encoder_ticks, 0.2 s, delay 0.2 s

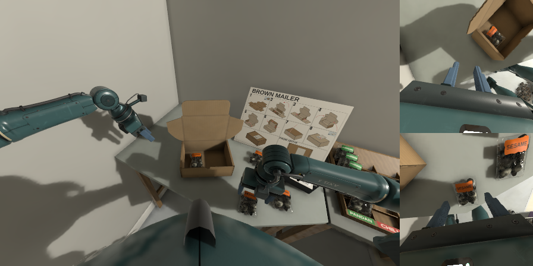R joints 47 54 -69 131 -118 94 -88, 308 -190 76, -1 0 -100, -35 -94 0, 82. L joints 83 56 -86 99 93 -66 -14, 510 209 177, 19 -35 -92, -83 -55 4, 35. Torso joints 428. Base. Head 0 43. Camera 112 0 561, 73 0 -68, 0 -100 0
2578,2664,1261,3541,707,3119,1045,82,2987,2680,1066,3177,3107,1293,1890,35,428,0,0,2048,2047,2537

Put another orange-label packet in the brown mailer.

2565,2665,1253,3540,687,3107,1049,82,2987,2680,1066,3177,3107,1293,1890,35,428,0,0,2048,2047,2537
